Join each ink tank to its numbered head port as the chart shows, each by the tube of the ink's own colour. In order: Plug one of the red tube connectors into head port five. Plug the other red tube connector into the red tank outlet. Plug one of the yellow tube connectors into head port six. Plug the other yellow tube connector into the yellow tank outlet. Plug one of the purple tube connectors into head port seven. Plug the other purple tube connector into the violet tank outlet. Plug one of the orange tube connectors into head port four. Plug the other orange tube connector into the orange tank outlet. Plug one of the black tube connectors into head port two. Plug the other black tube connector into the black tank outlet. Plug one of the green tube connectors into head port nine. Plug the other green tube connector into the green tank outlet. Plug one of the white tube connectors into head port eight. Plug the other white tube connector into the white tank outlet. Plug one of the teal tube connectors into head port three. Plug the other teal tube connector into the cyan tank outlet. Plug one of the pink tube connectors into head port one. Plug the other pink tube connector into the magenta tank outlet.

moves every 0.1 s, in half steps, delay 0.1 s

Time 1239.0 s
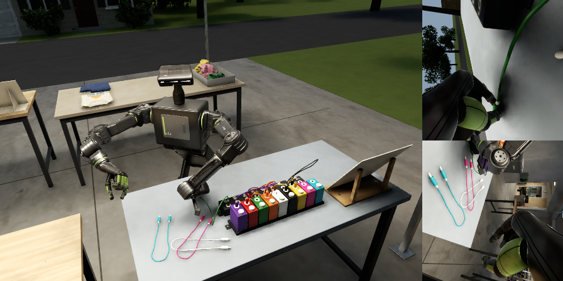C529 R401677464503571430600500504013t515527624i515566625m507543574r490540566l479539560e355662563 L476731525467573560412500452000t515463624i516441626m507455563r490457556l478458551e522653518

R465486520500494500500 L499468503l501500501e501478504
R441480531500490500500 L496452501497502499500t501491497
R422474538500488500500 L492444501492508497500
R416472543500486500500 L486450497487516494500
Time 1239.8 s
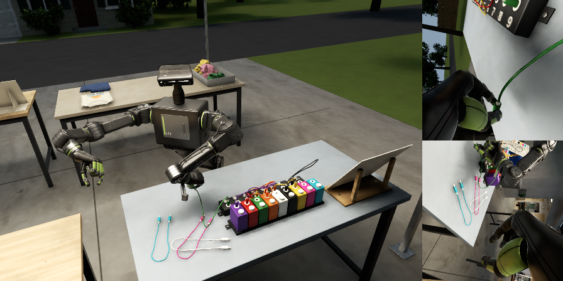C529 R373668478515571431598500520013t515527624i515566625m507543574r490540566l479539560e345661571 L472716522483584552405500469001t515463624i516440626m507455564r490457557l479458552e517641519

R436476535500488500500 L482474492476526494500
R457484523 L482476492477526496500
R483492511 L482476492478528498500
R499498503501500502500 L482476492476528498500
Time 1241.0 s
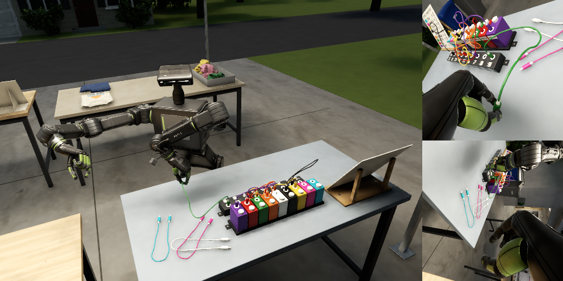C529 R361664484519571432596500527013t515527624i515566625m507543574r490540566l479539560e343656573 L461702514501600505405500530000t516463624i516440626m507455564r490457557l479458552e503622526

L486478492478526508500
L488476492478528510500
L488476492481528512500
L490478491481526512500
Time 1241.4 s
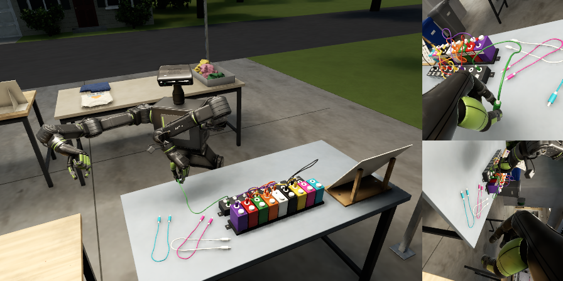C529 R361664484519571432596500527013t515527624i515566625m507543574r490540566l479539560e343656573 L457697511493599489413500549000t516463624i516440626m507455564r490458557l478458552e506617529

L489478489479526512500
L488478490480526514500
L488478492482526515500
L490480491484526515500e536494510
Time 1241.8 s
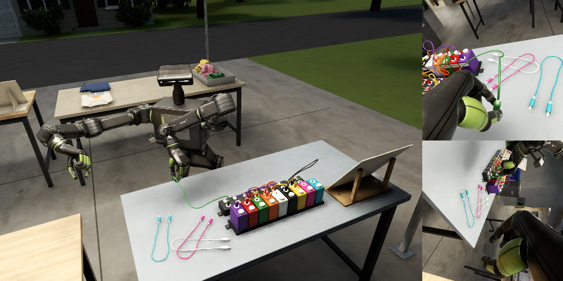C529 R361664484519571432596500527013t515527624i515566625m507543574r490540566l479539560e343656573 L454693508481595478425500566000t516463624i516440626m507455564r490458557l478458552e511615532

L493480492484524515500
L494486496489516511500
L497492499496508506500
hold
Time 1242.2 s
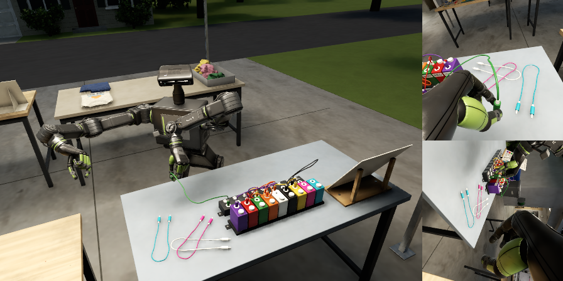C529 R361664484519571432596500527013t515527624i515566625m507543574r490540566l479539560e343656573 L451690507468591473435500576000t516463624i516440626m507455564r490458557l478458552e518614533

hold
hold
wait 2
R503498503 L504500500
Lt500492498i501510497
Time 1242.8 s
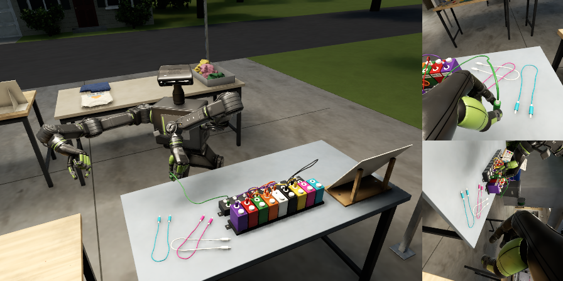C529 R361664484519571432596500527013t515527624i515566625m507543574r490540566l479539560e343656573 L451689506468591473436500577000t516463624i516440626m507455564r490458557l478458552e519614533

hold
hold
hold
B500500503
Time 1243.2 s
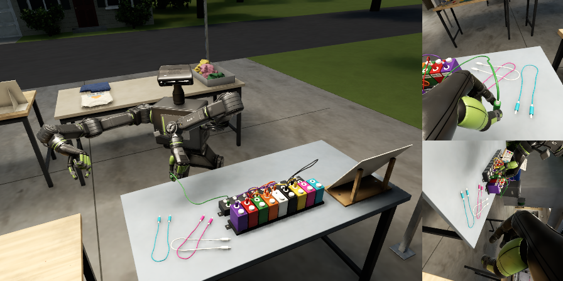C529 R361664484519571432596500527013t515527624i515566625m507543574r490540566l479539560e343656573 L452690506468591473436500577001t516463624i515440626m507455564r490458557l478458552e519614533

B500500511
B499499522
B499499534
B499499545
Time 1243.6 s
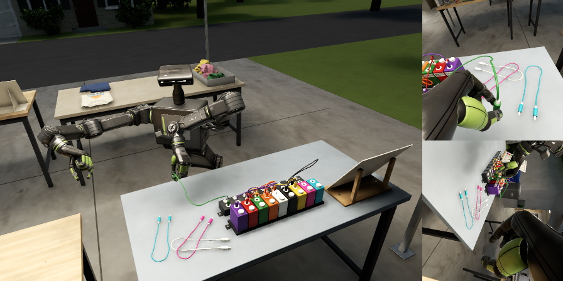C529 R365665481521571433595500530013t515527624i515566625m507543574r490540566l479539560e344656570 L455690506469591472433500574001t516463625i515440626m507455564r490458557l478458552e522614536

B499499554
B499499562
B499499568
B498499573
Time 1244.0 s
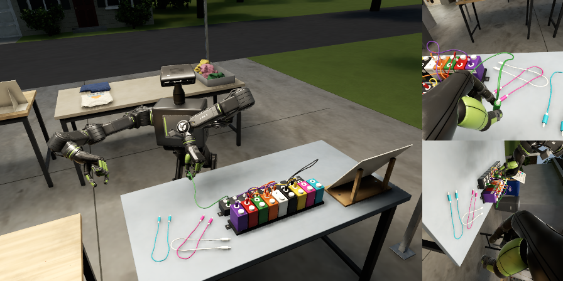C529 R389665469532571437589500545013t515527624i515566625m507543574r490540566l479539560e354656554 L473690509474591467422500563001t516463625i515440626m507455564r490458557l478458552e534614548

B498499576
B498498578
B498498576
B498498573
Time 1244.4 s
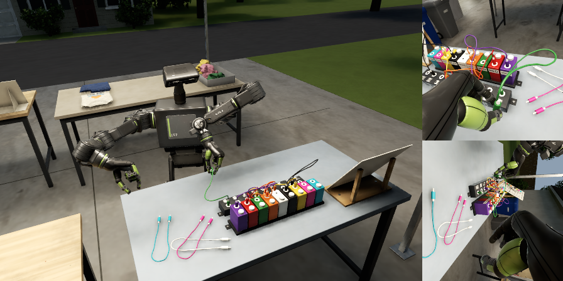C529 R425664459545571446577500564013t515527624i515566625m507543574r490540566l479539560e371656533 L498690517482591462410500543001t516463625i515440626m507455564r490458557l478458552e549614569

B499499568
B499499561
L501498502 B499499553
B499499544
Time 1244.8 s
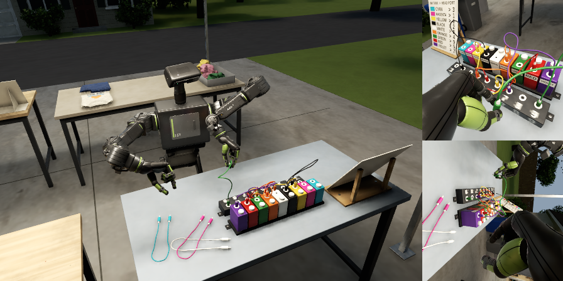C529 R459665457556571456562500579013t515527624i515566625m507543574r490540566l479539560e391656519 L518690529490591459403500524001t516463625i515440626m507455564r490458557l478458552e557614591

B499499533
B499500521
Lt499491497 B500500510
hold
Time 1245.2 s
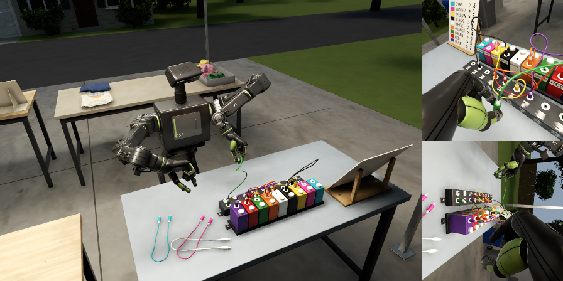C529 R476664459560571462553500585013t515527624i515566625m507543574r490540566l479539560e402656513 L527690537494591458401500513001t516463625i515440626m507455564r490458557l478458552e559614603

hold
hold
hold
hold
